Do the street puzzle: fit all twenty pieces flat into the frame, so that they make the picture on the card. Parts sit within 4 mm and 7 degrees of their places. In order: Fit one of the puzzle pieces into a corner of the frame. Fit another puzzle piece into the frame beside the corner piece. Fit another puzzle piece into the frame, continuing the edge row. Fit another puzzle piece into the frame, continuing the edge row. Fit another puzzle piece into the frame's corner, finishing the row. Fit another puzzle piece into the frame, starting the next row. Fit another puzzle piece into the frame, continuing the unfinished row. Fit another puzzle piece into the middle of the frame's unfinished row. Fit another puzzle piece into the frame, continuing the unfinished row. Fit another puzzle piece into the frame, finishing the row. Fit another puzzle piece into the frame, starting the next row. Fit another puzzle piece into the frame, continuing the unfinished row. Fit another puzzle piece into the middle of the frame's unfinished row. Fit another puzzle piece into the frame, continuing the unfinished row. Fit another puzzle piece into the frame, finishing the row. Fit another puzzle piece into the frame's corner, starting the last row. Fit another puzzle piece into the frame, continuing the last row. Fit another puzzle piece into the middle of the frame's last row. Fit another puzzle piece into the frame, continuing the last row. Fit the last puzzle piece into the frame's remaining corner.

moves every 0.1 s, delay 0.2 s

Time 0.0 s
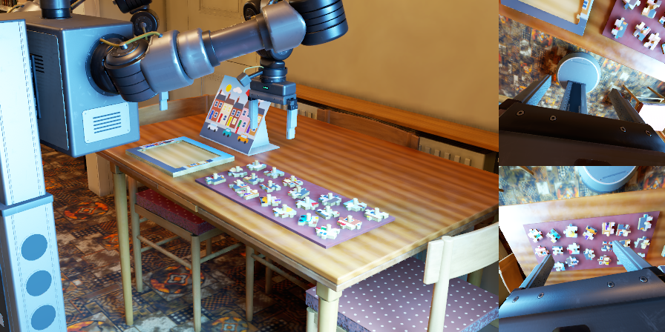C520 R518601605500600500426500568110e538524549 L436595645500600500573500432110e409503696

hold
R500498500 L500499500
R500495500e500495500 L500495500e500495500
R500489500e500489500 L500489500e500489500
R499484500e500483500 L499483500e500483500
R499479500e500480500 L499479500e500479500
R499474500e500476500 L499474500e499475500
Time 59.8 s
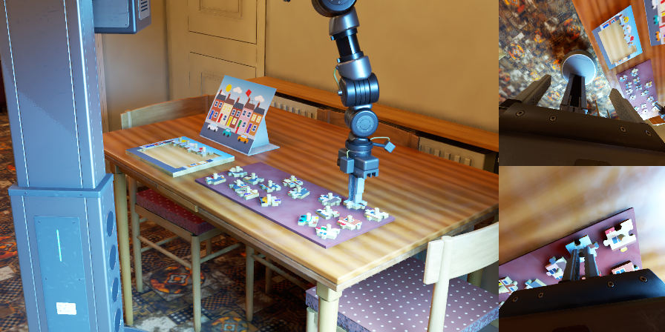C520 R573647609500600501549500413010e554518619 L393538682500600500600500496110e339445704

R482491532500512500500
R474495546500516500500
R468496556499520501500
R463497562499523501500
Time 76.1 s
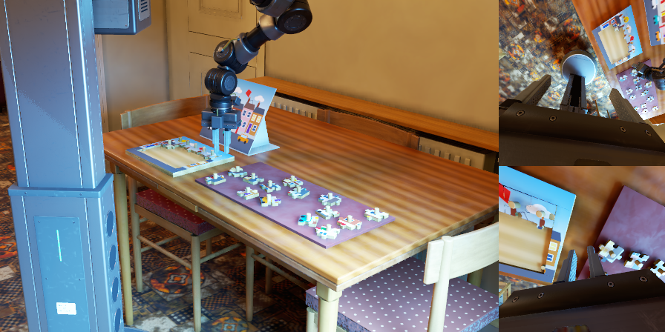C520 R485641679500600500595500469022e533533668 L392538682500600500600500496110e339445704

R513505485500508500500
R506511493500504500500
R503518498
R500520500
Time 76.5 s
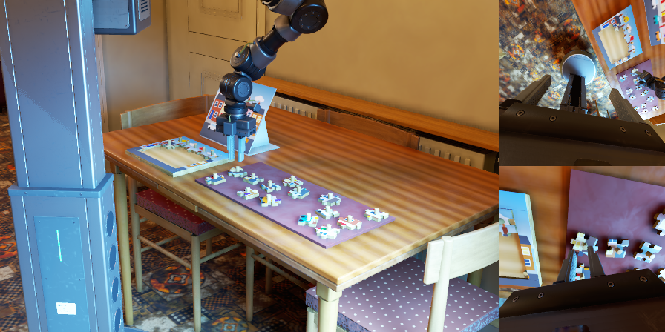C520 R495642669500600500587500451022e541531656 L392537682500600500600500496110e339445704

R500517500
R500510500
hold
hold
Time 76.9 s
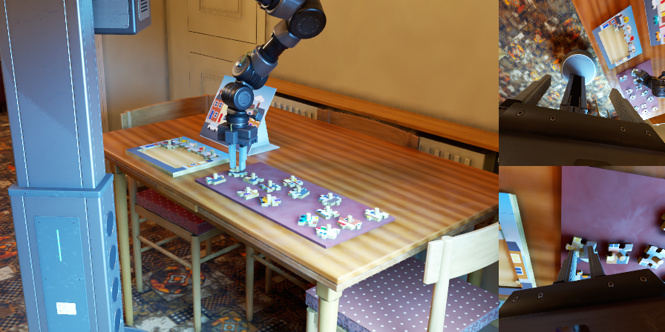C520 R495649668500600500586500450022e539535656 L392538682500600500600500496110e339445704

hold
R499500500500500500478
hold
hold
hold
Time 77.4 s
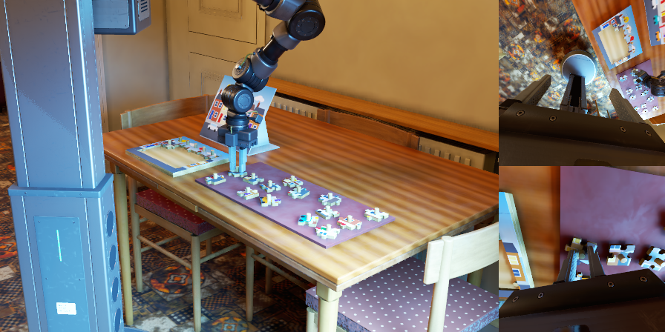C520 R495650668500600500586500450022e539536656 L392538682500600500600500496110e339445704

hold
hold
R500496500
R500487500
R499481502500498500500
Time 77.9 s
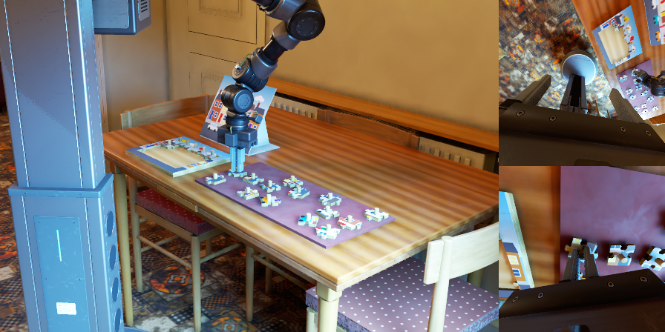C520 R495650668500600500586500450010e539536656 L392538682500600500600500496110e339445704

R495480505500495500500e502488507
R488484511500489500500
R479488521500481500500
R470492530499471500500
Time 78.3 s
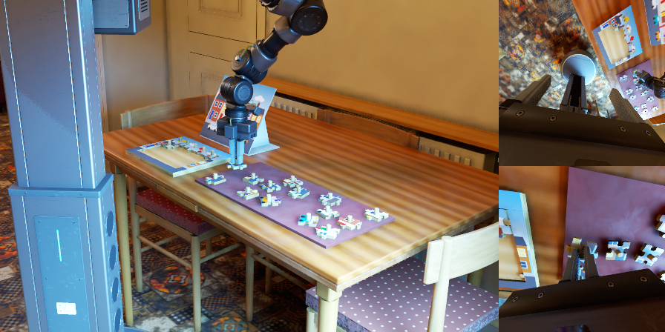C520 R494643669500600500588500453010e541532656 L393537682500600500600500496110e339445704

R462495539499463500500
R455496546500457500500
R452497550500453500500e451502554
R450498551500451499500e446499553
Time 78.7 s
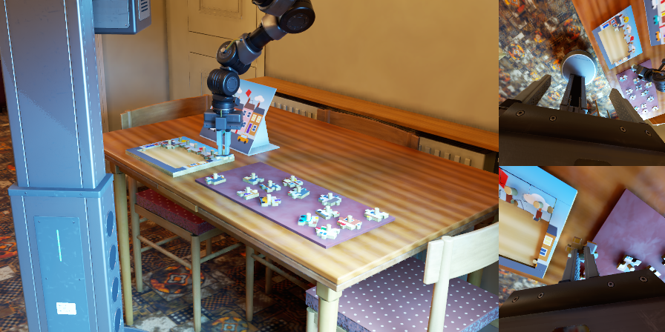C520 R482641682500600500600500492010e533533668 L393538682500600500600500496110e339445704

R450499551500451499500e444497548
R450501550500452500500e442496542
R452503548500453500500
R456503544501457501500
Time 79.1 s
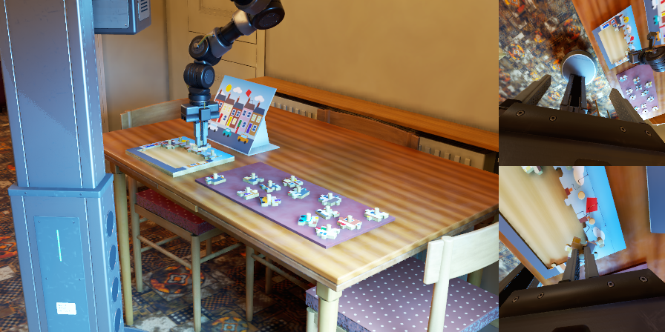C520 R463640702501600500584500555010e513533688 L392538682500600500600500496110e339445704

R463503537501464500500
R472503529501472500500
R481503519500481500500
R490505511500489500500
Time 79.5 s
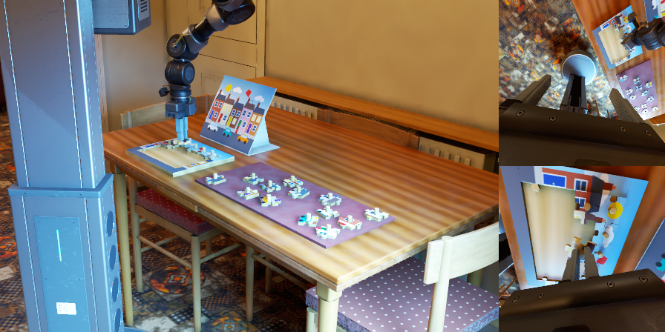C520 R447642718500600500543500590010e492531701 L392538682500600500600500496110e339445704

R496509505
R499511501
R501511499
R500508499
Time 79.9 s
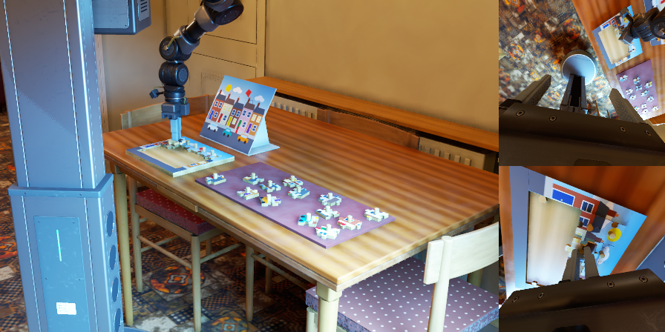C520 R443644723501600500530500596010e483532703 L392538682500600500600500496110e339445704

hold
hold
hold
R500501500
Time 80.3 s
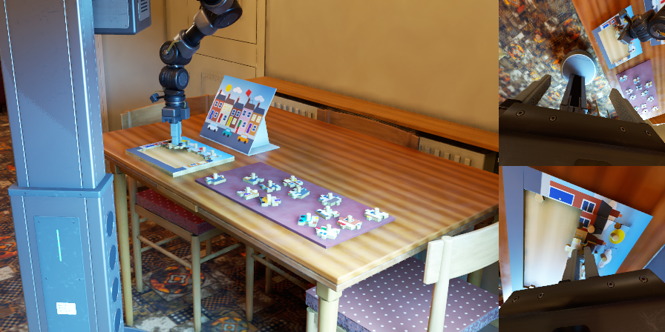C520 R443647722500600500530500595010e482534702 L392538682500600500600500496110e339445704

R501503500
R501505500
R500506500500499500500
R499506500
R500505500
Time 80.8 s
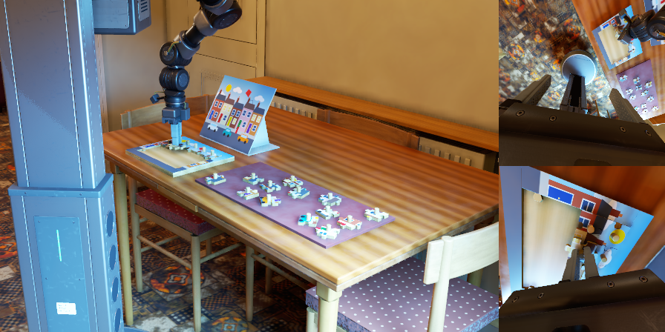C520 R443648722501600500530500595010e482535702 L392538682500600500600500496110e339445704

R500504500
hold
hold
hold
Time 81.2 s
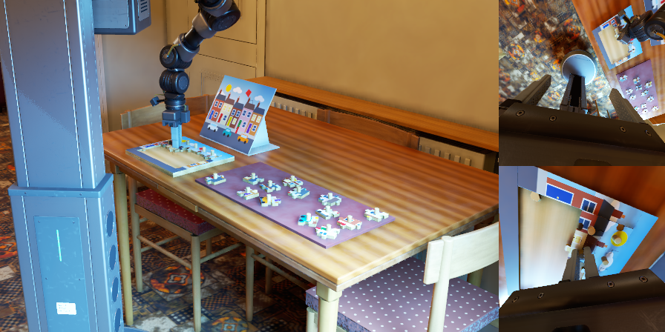C520 R443650722501600500529500596010e481536702 L392538682500600500600500496110e339445704

hold
R500500500
hold
hold
hold
R500500500500500500512
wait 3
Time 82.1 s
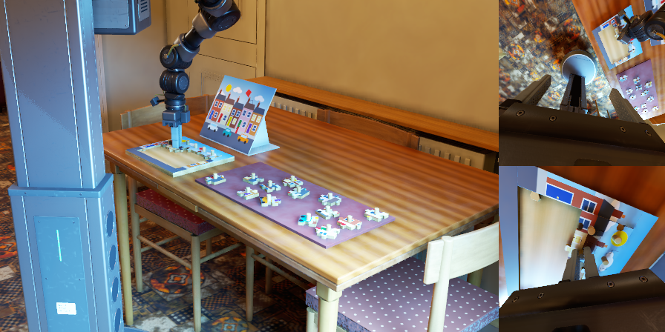C520 R443650722500600500529500596010e481536702 L392538682500600500600500496110e339445704

hold
hold
R500498500
R500491500
R500483499
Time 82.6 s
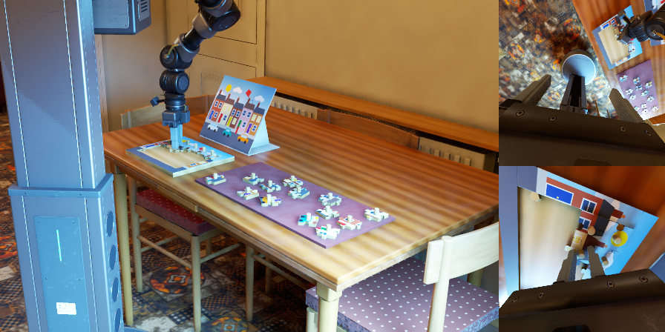C520 R443650722500600500529500596022e481536702 L392538682500600500600500496110e339445704

R503480495500501500500
R509483490500502500500
R517488482500505500500
R525492473500507500500
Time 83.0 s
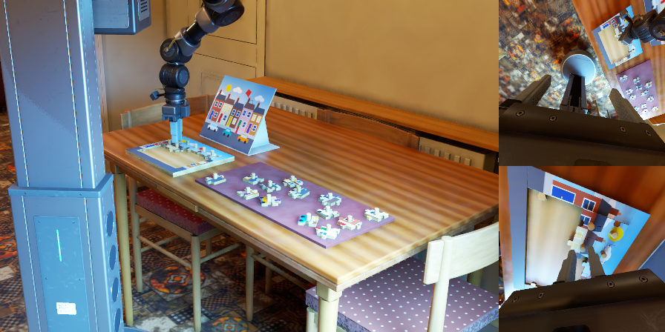C520 R444644721501600500530500596022e484533703 L392538682500600500600500496110e339445704

R533495464500510500500
R540497457500512500500
R544498452499513501500
R546498451499514500500
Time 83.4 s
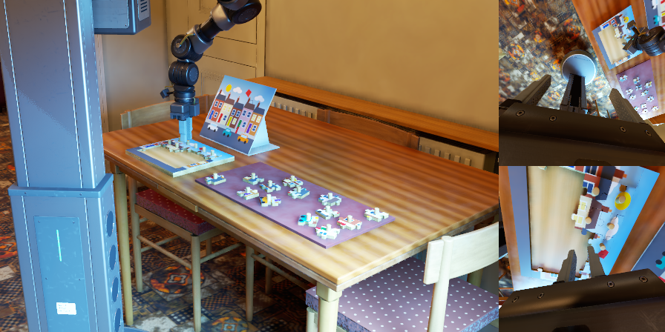C520 R454641710501600501540499592022e496531699 L392538682500600500600500496110e339445704

R547498450500514500500
R547498449500514500500
R547499448500514500500
R546500450500514500500e545492456
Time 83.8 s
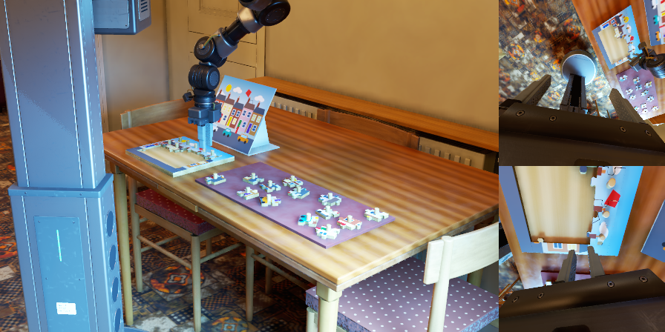C520 R472640691500600500556499583022e517530687 L392538682500600500600500496110e339445704

R546501450500514500500e542492452
R546501449499514500500e543493441
R547502448499514500500
R548502449500514500500
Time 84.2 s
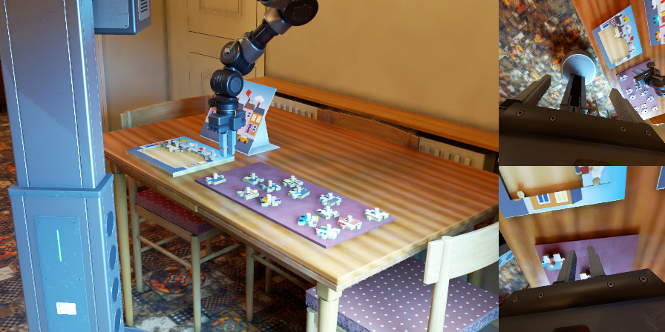C520 R490640671500600500571499571022e535528670 L392538682500600500600500496110e339445704

R546503451501514500500
R542502454500513500500
R536502461500511500500
R529502469500509501500
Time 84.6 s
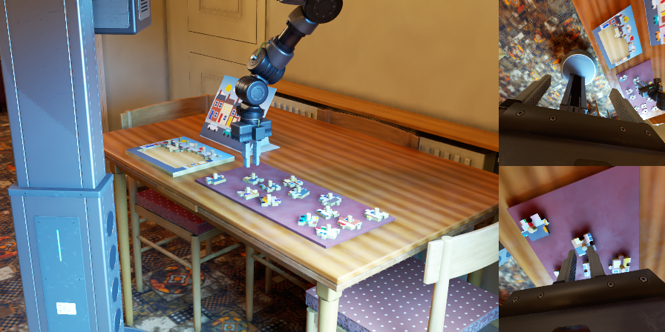C520 R508641652500600500583500556022e548524646 L393538682500600500600500496110e339445704

R520503479501506500500
R513505487500504500500
R505512494e499507496
R501518498e495516502
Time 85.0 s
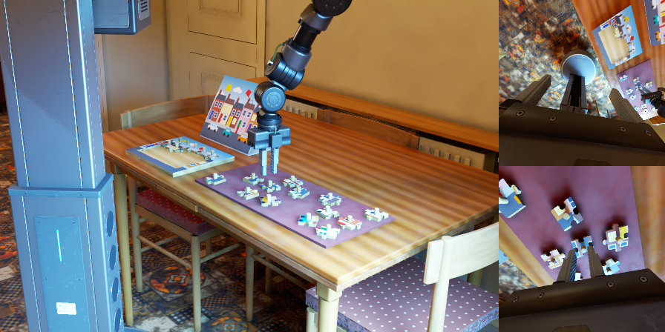C520 R518642640500600500588500547022e553519634 L392538682500600500600500496110e339445704

R499520499e494517506
R500516500
R500509500
hold
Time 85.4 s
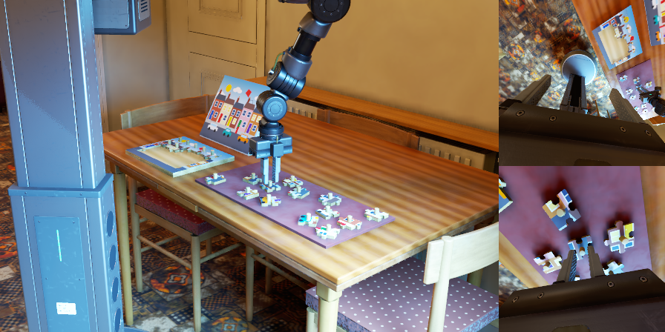C520 R519649639500600500589500546022e551523634 L392538682500600500600500496110e339445704

hold
R499500500500500500478
hold
hold
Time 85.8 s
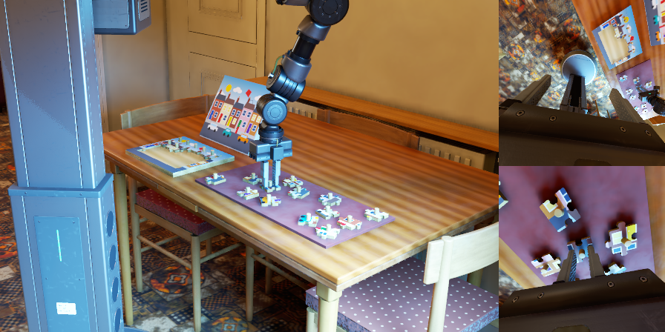C520 R519650639500600500589500546022e551525635 L392538682500600500600500496110e339445704

hold
hold
R500494500
R500486500
R498481502
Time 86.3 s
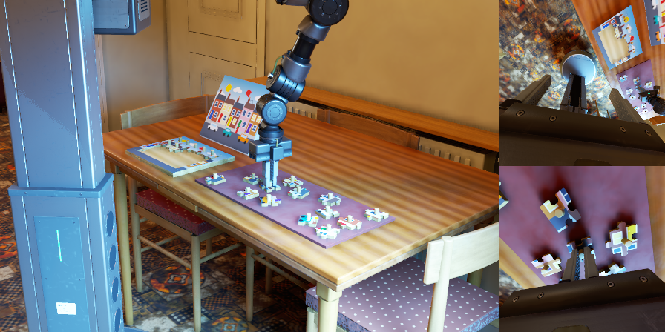C520 R519650639500600500589500546010e551525635 L392538682500600500600500496110e339445704

R495481506500499500500
R487485514
R479489523500498500500
R469493533500498500500
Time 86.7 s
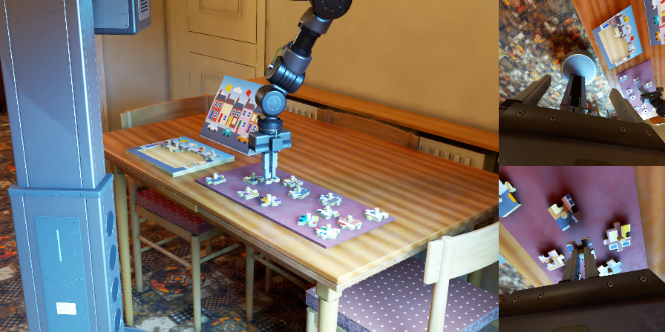C520 R518643641500600500589500547010e552520633 L392538682500600500600500496110e339445704

R462495541500497500500
R456497547500497500500
R453497550500496500500e473520554
R452498551500496499500e468518558
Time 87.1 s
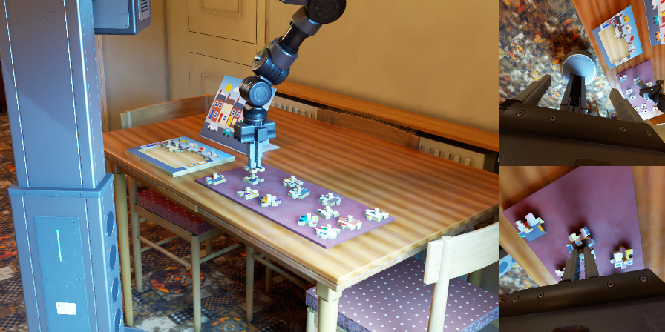C520 R506641654500600500587500549010e550523641 L393538682500600500600500496110e339445704

R452498552500496499500e463516559
R452499551499496500500
R452500552500496500500
R452501551500496500500
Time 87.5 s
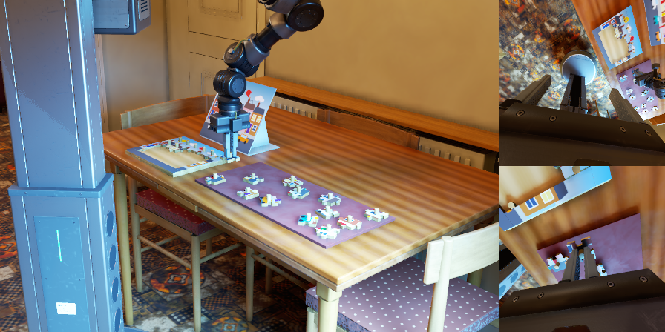C520 R487640674500600500584500554010e538530662 L392538682500600500600500496110e339445704

R452502551500496500500
R453502550500497500500
R454503549500497500500
R459503543500497499500
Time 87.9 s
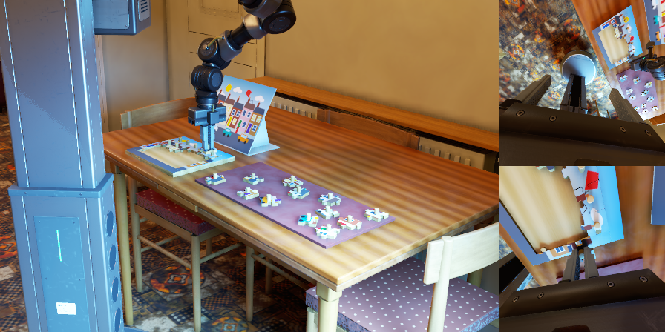C520 R469641694500600500581500558010e521535681 L392538682500600500600500496110e339445704

R466502536501497500500
R474502527501498500500
R484503518
R492506509500499500500
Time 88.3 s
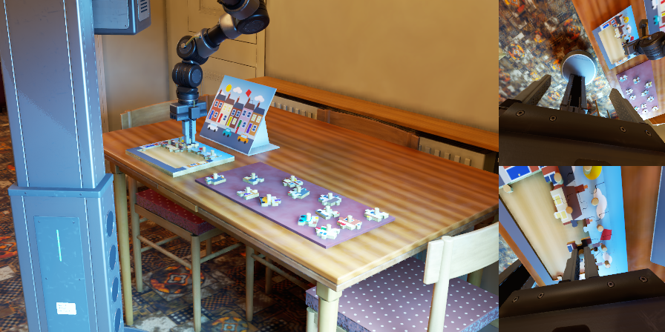C520 R454642710500600500579500561010e503537693 L392538682500600500600500496110e339445704

R497509504
R499511500
R500510500
R500507500
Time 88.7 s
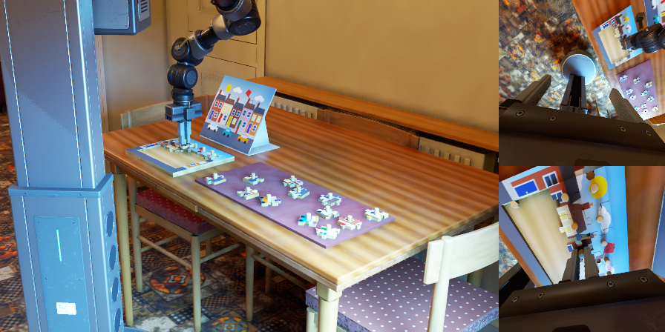C520 R451644714500600500578500562010e497539695 L392538682500600500600500496110e339445704

R500504500
hold
hold
hold
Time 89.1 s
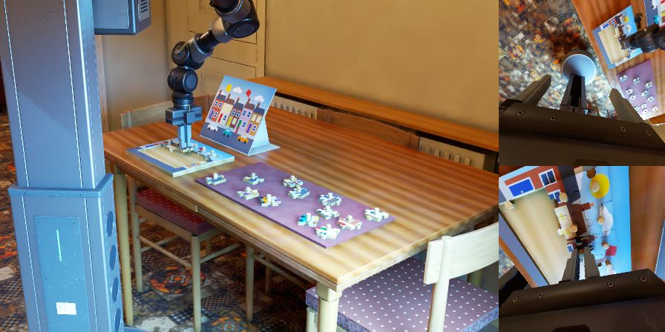C520 R451647714500600500578500562010e496540694 L392538682500600500600500496110e339445704

R500501500
R500503500500501500500
R500505499500502500500
R500506499
R500506500501500500500
R500505500
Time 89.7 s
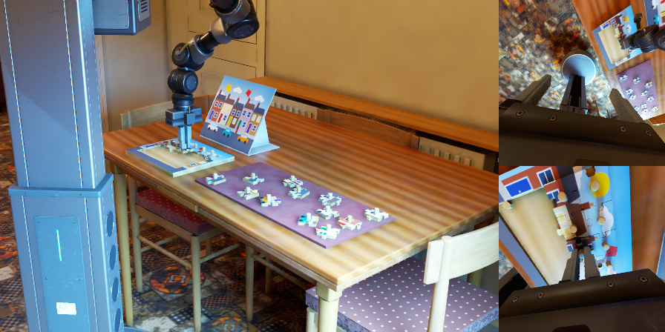C520 R451648714500600500579500561010e496541694 L392538682500600500600500496110e339446704

R500504500
hold
hold
hold
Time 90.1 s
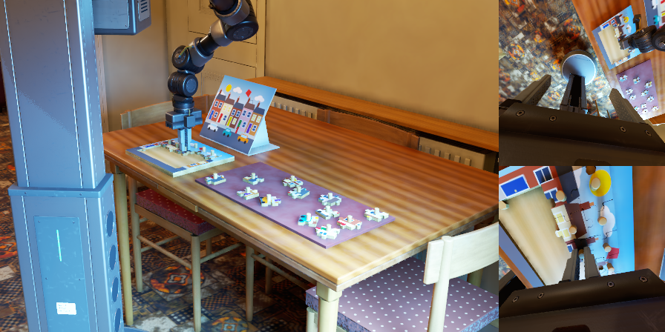C520 R451650714500600500579500561010e495542694 L392538682500600500600500496110e339445704

R500500500
hold
hold
hold
R500500500500500500512
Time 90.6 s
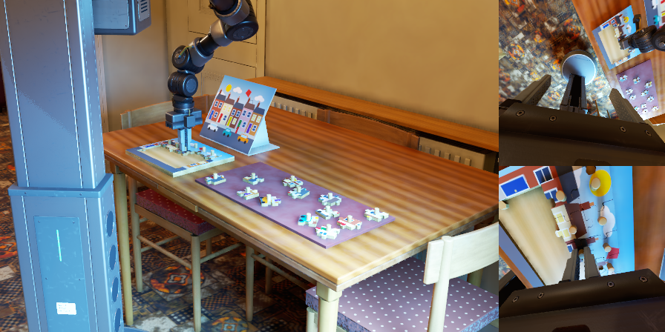C520 R451650714500600500579500561010e495542694 L392538682500600500600500496110e339446704

hold
hold
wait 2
R500493500
R500485499
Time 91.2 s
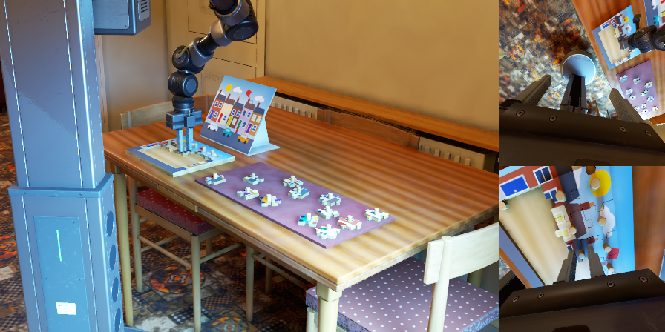C520 R451650714500600500579500561022e495542694 L392538682500600500600500496110e339445704

R503481497500501500500
R508482493500502500500
R517487486499505500500
R525491478500508500500
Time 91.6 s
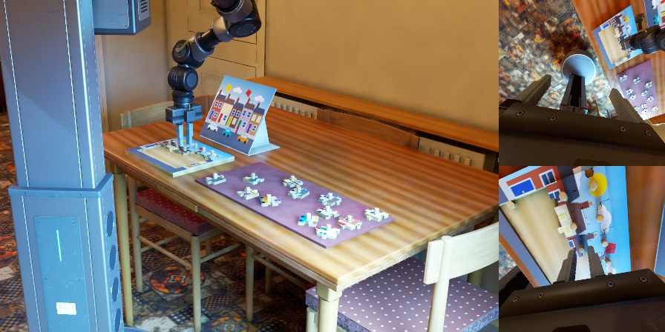C520 R451645713500600501580500560022e497540694 L392538682500600500600500496110e339445704

R536495469500511500500
R543497461500514500500
R550497456499516500500
R552497454499517500500
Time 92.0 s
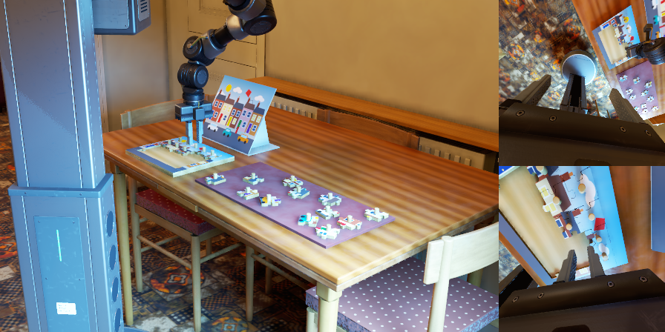C520 R462641704500600501586500551022e509538689 L392538682500600500600500496110e339446704

R553498453500517500500
R553498452500517500500
R554499452500517500500
R554499452500517500500e541479447
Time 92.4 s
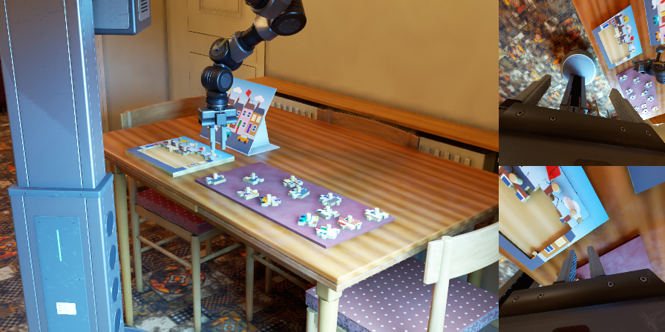C520 R482640686500600500595500530022e528535673 L392538682500600500600500496110e339446704

R553499453500516500500
R554499452500517500500
R553500453500517500500
R553501453500517500500
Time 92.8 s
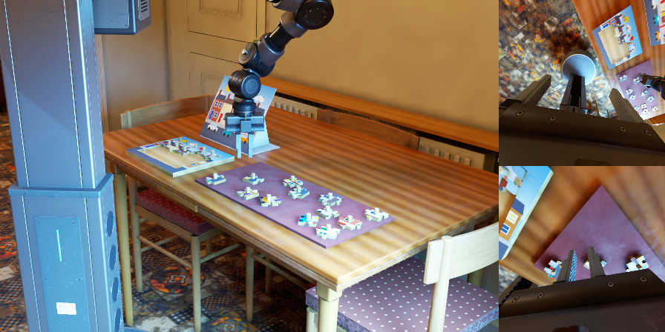C520 R503640667500600500600500508022e544528653 L392538682500600500600500496110e339445704

R554501453500517500500
R554501452500517500500
R554501453500517500500
R553502453500517500500
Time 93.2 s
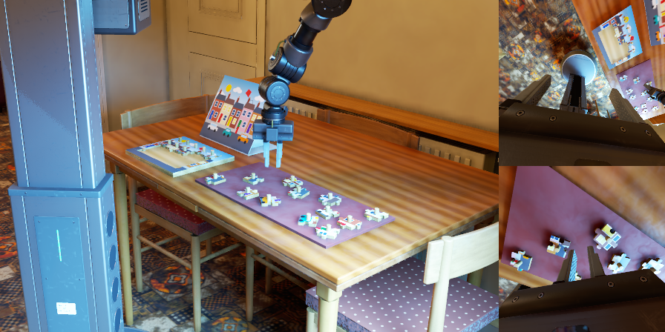C520 R523640649500600500599500485022e553519633 L392538682500600500600500496110e339445704

R552502454500517500500
R550502455501516500500
R543501462501513500500
R536501468500511500500
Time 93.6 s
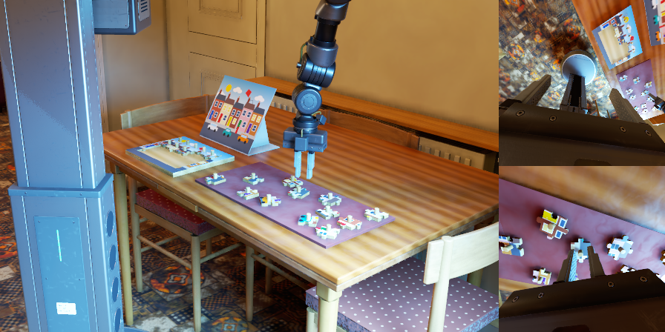C520 R544641631500600500593500463022e556511622 L392538682500600500600500496110e339445704

R526502477500508500500
R517504486500506500500
R508510493
R503517497
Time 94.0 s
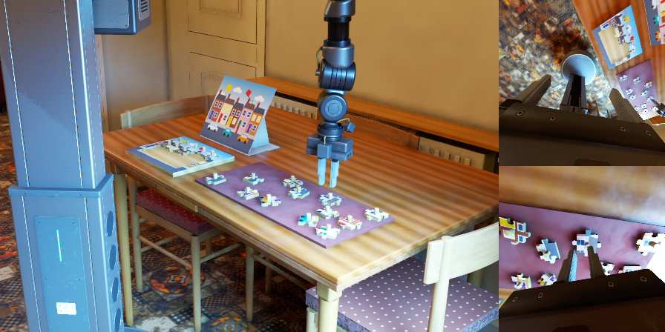C520 R557642619500600500587500450022e556509618 L392538682500600500600500496110e339445704

R500520499
R499518500
R500511500
R499505500
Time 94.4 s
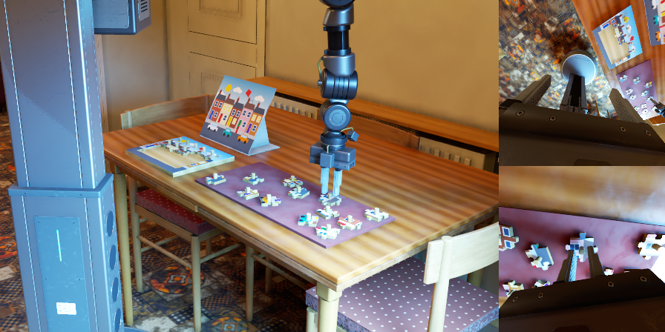C520 R558648618500600500586500449022e555514620 L392538682500600500600500496110e339445704

hold
hold
hold
R500499500500500500478
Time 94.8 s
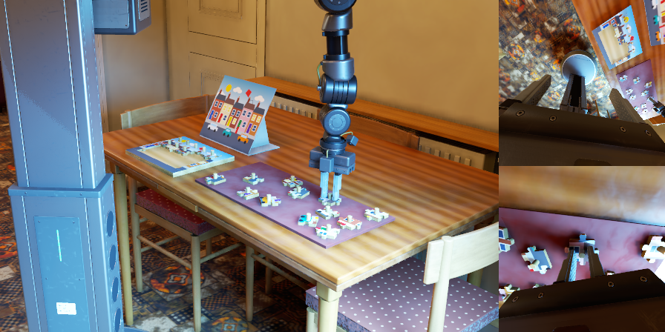C520 R558650618500600500586500449022e554518621 L392538682500600500600500496110e339445704

hold
R500500500
R500500500
hold
hold
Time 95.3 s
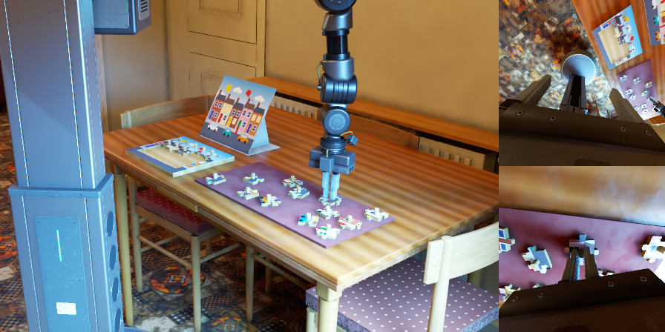C520 R558650618500600500586500449010e554517621 L392538682500600500600500496110e339445704

R500497500
R500489500
R499481501
R494479504500498500500
R487483510500495500500
